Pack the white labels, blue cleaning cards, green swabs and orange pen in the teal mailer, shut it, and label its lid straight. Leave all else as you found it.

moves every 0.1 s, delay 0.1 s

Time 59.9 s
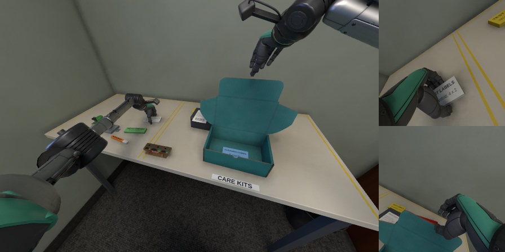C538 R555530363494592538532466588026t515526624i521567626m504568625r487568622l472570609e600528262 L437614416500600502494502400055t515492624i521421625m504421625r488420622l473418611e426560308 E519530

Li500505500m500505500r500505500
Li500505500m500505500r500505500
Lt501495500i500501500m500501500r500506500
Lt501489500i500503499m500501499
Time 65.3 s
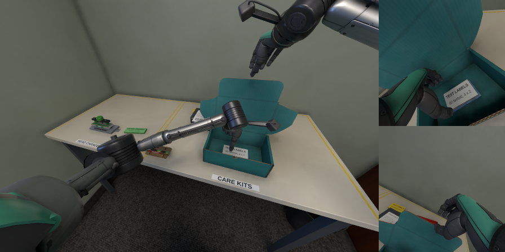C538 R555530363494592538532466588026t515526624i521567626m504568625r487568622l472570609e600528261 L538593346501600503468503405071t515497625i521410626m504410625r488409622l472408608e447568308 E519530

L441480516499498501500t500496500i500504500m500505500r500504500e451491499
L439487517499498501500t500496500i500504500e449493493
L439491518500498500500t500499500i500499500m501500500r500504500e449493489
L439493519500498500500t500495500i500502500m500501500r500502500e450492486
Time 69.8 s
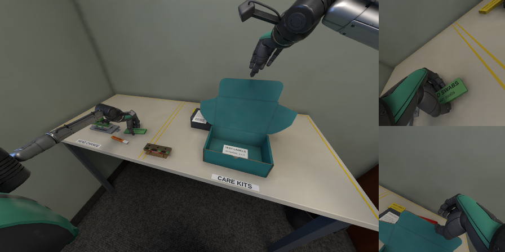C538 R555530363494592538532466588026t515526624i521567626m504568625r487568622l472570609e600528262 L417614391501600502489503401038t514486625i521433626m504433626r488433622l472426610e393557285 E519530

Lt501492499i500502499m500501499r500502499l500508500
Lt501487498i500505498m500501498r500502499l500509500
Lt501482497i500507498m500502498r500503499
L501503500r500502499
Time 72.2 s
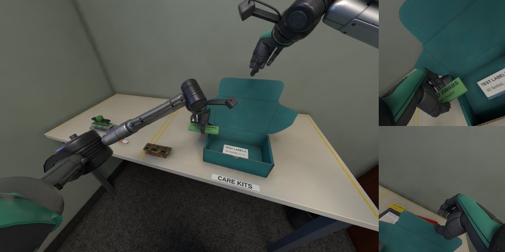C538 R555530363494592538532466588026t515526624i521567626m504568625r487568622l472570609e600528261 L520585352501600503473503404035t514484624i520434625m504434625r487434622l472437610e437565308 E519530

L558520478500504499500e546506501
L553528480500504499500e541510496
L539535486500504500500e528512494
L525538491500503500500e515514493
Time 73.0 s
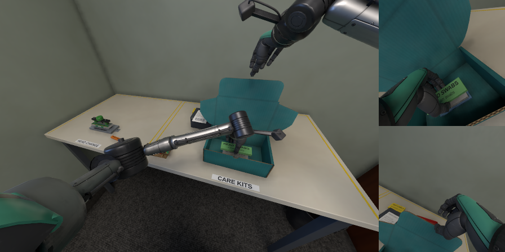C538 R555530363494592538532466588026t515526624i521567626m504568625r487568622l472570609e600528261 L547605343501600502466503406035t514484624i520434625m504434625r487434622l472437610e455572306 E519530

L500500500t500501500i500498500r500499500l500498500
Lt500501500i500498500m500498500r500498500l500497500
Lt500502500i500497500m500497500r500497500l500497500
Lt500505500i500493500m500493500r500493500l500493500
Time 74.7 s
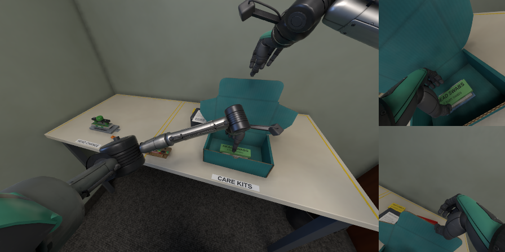C538 R555530363494592538532466588026t515526624i521567626m504568625r487568622l472570609e600528261 L541595344502600503460503408056t515489624i520418625m504418625r487417621l472415609e446569308 E519530

L438480510500507500500t500497500i501503500m500503500r500503500l500504500e440490496
L434489512500507500500i500501500m501501500r500505500e436490489
L434492513500506500500t500492500i500504500m501502500e438488483
L434494515499504501500t500497500i500502500m500503500
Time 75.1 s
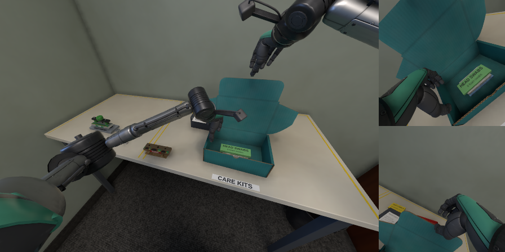C538 R555530363494592538532466588026t515526624i521567626m504568625r487568622l472570609e601528261 L520588347502600503452504412052t515487625i521420625m504419625r487419621l472418609e428565305 E519530

L435495515499503501500t500496500i500503500m500502500
L435496517500503500500t500501500i500501500m500502500
L436495518500503500500
L436495520500503500500
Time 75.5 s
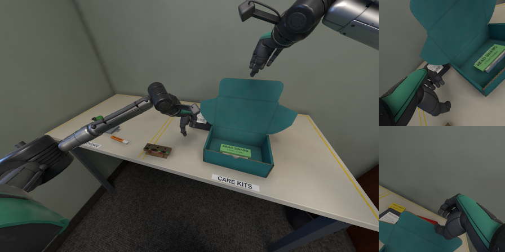C538 R555530363494592538532466588026t515526624i521567626m504568625r487568622l472570609e601528261 L490585355502600503447504415046t515483625i521423625m504421625r487422621l472419609e401558293 E519530

L436495521
L436496522500501500500
L437496522499501500500
L437497522
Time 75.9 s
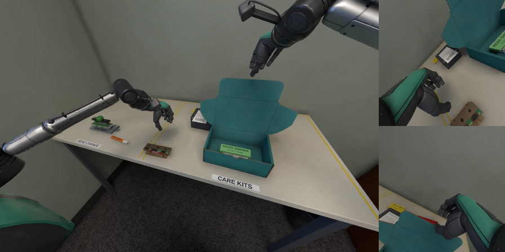C538 R555530363494592538532466588026t515526624i521567626m504568625r487568622l472570609e601528261 L464584363502600503445504417047t515484625i521423625m504422625r487422621l472419609e389549282 E519530

L437499522500501500500
L436501521
L436505518500502501500
L436509514500502501500
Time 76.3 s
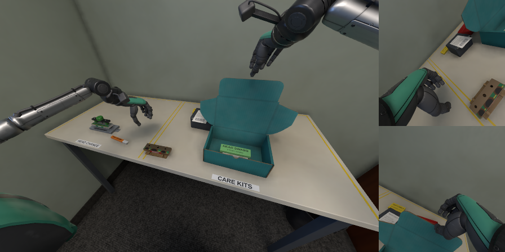C538 R555530363494592538532466588026t515526624i521567626m504568625r487568622l472570609e601528261 L438583372502600503443504418047t515484625i521423625m504422625r487422621l472419609e385543276 E519530

L437515511500503500500
L438521506500503500500
L441525501500504501500
L451523498501504501500
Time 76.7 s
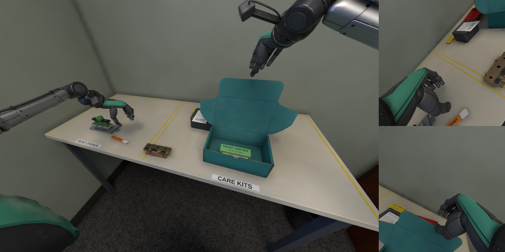C538 R555530363494592538532466588026t515526624i521567626m504568625r487568622l472570609e601528261 L413590375502600502440503420047t515484625i521423625m504422625r487422621l472419609e383541274 E519530

L464518497
L481510498
hold
L500500500
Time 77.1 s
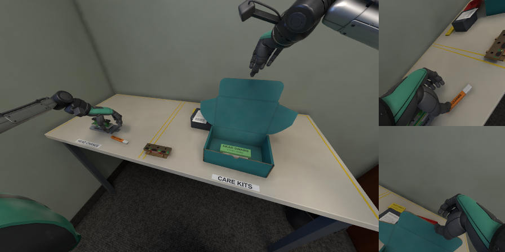C538 R555530363494592538532466588026t515526624i521567626m504568625r487568622l472570609e601528261 L400596374502600503438504422047t515484625i521423625m504422625r487422621l472419609e383541273 E519530

hold
L500501499500501500500
L502509496
L503518492499502500500
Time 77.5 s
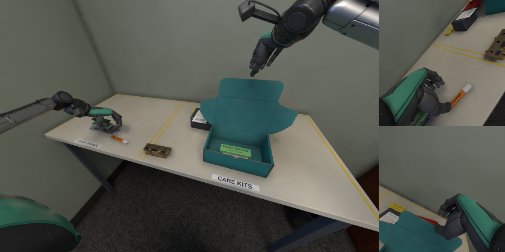C538 R555530363494592538532466588026t515526624i521567626m504568625r487568622l472570609e601528261 L400598374502600503437504422047t515484625i521423625m504422625r487422621l472419609e383541273 E519530

L504523491499502500500
L503523493500502500500
L502521496
L501519498t500497500i500503500m500503500r500502500l500504500
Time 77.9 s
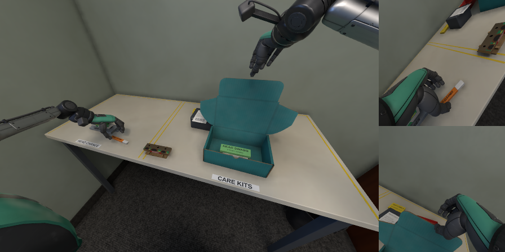C538 R555530363494592538532466588026t515526624i521567626m504568625r487568622l472570609e601528261 L401607371502600503435503424047t515484625i521423625m504422625r487422621l472419609e383542272 E519530

L500517499t500495500i500505500m500505500r500505500l500506500
L500516499i500505500m500505500l500506500
L500513500t500495500i500505500m500505500r500505500l500506500
L500510500t500496500i500505500m500505500r500505500l500506500
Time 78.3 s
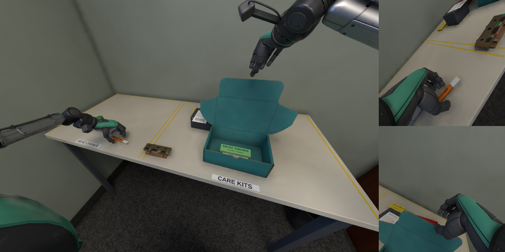C538 R555530363494592538532466588026t515526624i521567626m504568625r487568622l472570609e601528261 L401613371502600503435503424038t515480625i521427625m504426625r487426621l472425609e383543273 E519530

Lt500496500i500505500m500505500l500506500
Lt499495500i500505500m500505500r500504500l500505500
Lt500495500i500505500m500505500r500504500l500505500
Lt500494500i500505500m500505500r500504500l501505500
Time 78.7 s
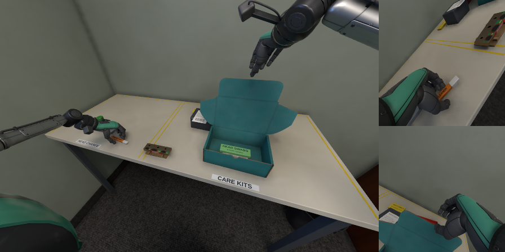C538 R555530363494592538532466588026t515526624i521567626m504568625r487568622l472570609e600528262 L401614371502600503435503424030t515478625i521433626m504432625r487431621l472432609e383545274 E519530

Lt500493500i500506500m500505500r500504500l501505500
Lt500492500i500506500m500505500r500504500l500505500
Lt500491499i500506500m500505500r500504500l500504500
Lt500491499i500506500m500505500r500504500l500504500
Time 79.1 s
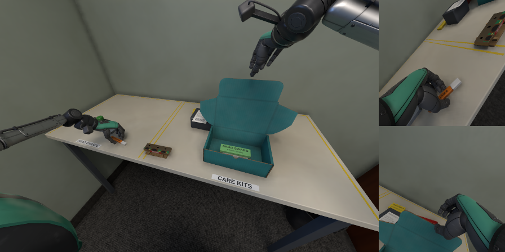C538 R555530363494592538532466588026t515526624i521567626m504568625r487568622l472570609e600528262 L401614371501600502435503424019t515474625i521441626m504439626r487437621l472439609e383544274 E519530

Lt500490499i500506500m500506500r500504500l500504500
Lt500496499i500501500m500506500r500504500l500504500
Li500501499m500506500r500504500l500504500
Lt500493499i500505499m500501500r500506500l500506500
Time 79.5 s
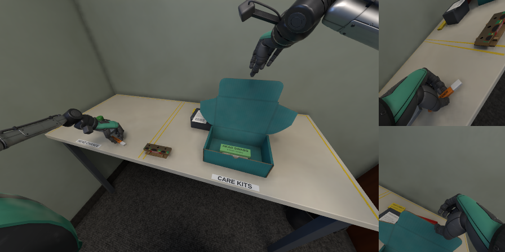C538 R555530363494592538532466588026t515526624i521567626m504568625r487568622l472570609e600528262 L401614371502600503435503424013t515472625i521443626m504445626r487441621l472443609e383544274 E519530

Lt500487497i500507498m500501499r500510500l500506500
Lt501481495i500510497m500501498
L501502500t501479494i499510496m500503497
L506491502500499500500r501503499
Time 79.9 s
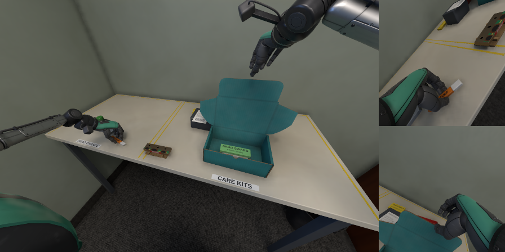C538 R555530363494592538532466588026t515526624i521567626m504568625r487568622l472570609e600528262 L401614371502600503435503424011t515471625i521444626m504445625r487449622l472449609e383545274 E519530

L514479504500498500500r501504499
L530469507500497500500i500511496m500503499
L547468508500496499500
L558471508500496500500
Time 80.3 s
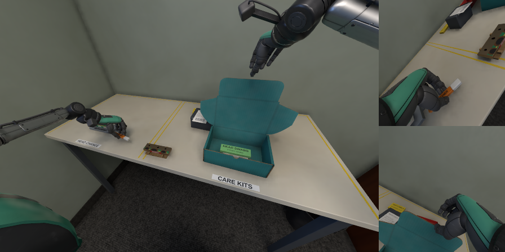C538 R555530363494592538532466588026t515526624i521567626m504568625r487568622l472570609e601528261 L412604374502600502438503421011t516470625i522443626m504445625r487449623l472449609e383543274 E519530

L562476507500497500500e507509511
L563478504501497500500e509509515
L563480499e511510517
L563483493500498500500
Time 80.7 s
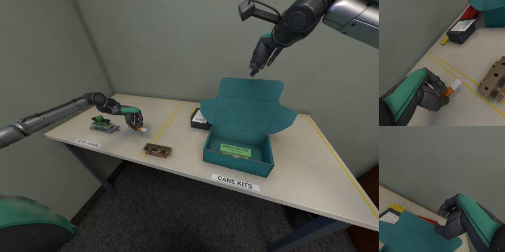C538 R555530363494592538532466588026t515526624i521567626m504568625r487568622l472570609e601528261 L438595375501600503441503419011t516470625i522443626m504445625r487449623l472449609e387547279 E519530

L564484488500498499500r501505498
L563487484500498499500
L562489481
L562491478500499500500
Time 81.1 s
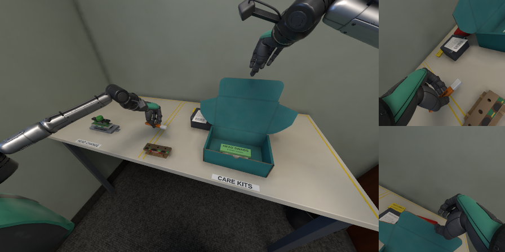C538 R555530363494592538532466588026t515526624i521567626m504568625r487568622l472570609e601528261 L463589369502600503443503418011t516471625i522443626m504445625r487449623l472449609e393552286 E519530

L562492475500498500500
L561494474e526513522
L561496474500498500500e530513523
L561497474500498500500e536514524
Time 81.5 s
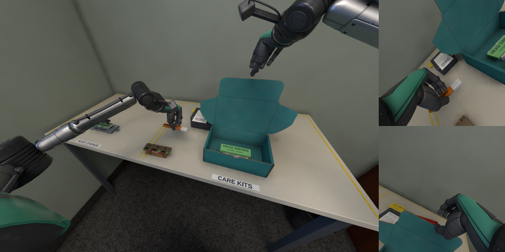C538 R555530363494592538532466588026t515526624i521567626m504568625r487568622l472570609e601528261 L485587361502600503445503417011t516471625i522443626m504445625r487449623l472449609e400557292 E519530

L561498475500497500500e542514524
L562499477500497500500
L563500479500497500500
L563502480500496500500
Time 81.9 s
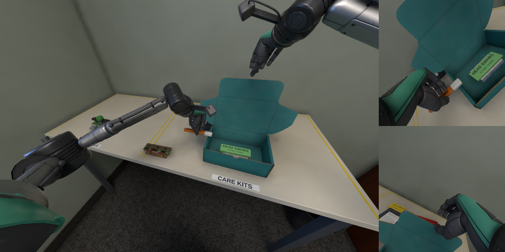C538 R555530363494592538532466588026t515526624i521567626m504568625r487568622l472570609e601528261 L511587351501600503449503414011t516471625i522443626m504445625r487449623l472449609e417562302 E519530

L563505482500495500500t499481494m500502499r501505497
L562511484500494499500e558505510
L559518486500494500500
L545526490501493500500
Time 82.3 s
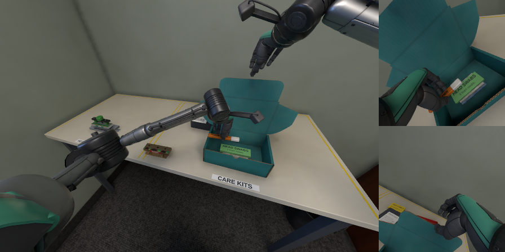C538 R555530363494592538532466588026t515526624i521567626m504568625r487568622l472570609e600528261 L536590344501600502455503411011t516471625i522443626m504445625r487450622l472449609e440566308 E519530

L530531494501494500500
L513530498500496499500
L504523499500498499500t499486496i499509497r501504498
L500513500t500495499i499503499m500501500r500501499
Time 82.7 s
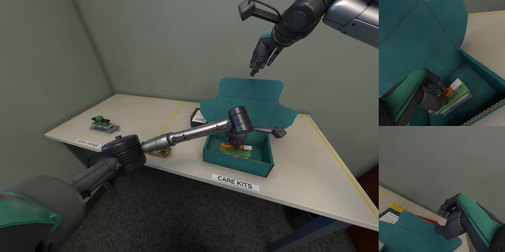C538 R555530363494592538532466588026t515526624i521567626m504568625r487568622l472570609e600528261 L547601342501600503462503408011t516471625i522443626m504445625r487450622l472449609e453570307 E519530

Lt500501500i500499500m500499500r500499500
Lt500501500i500498500m500498500r500498500l500498500
Lt500501500i500498500m500497500r500498500l500497500
Lt500502500i500498500m500497500r500497500l500496500
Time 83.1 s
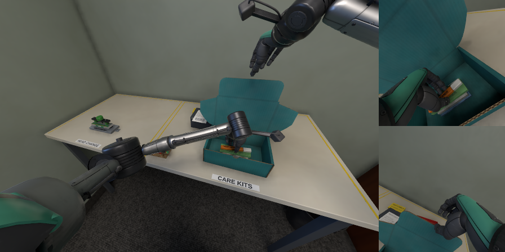C538 R555530363494592538532466588026t515526624i521567626m504568625r487568622l472570609e600528261 L547604342501600503462503408015t516473625i522441626m504444625r487448622l472448609e453571306 E519530

Lt500505499i500494499m500493500r500493500l500494500
Lt499506499i500490499m500489500r501489500l499488500
L500500500t499502499r500486500l500485500
Lt499499500i499495500r500490500l500489500
